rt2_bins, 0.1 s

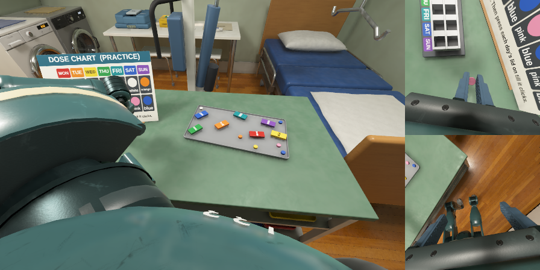R 375 -180 345, 0 0 -100, 0 -100 0, 110. L 175 587 61, -14 39 -91, 94 35 1, 15. Base. Head 45 47. Camera 86 56 500, 48 48 -73, 71 -71 0

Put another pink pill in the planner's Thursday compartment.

0 128 128 128 128 128 128 0 112 139 128 129 129 133 231 128 128 128 128 128
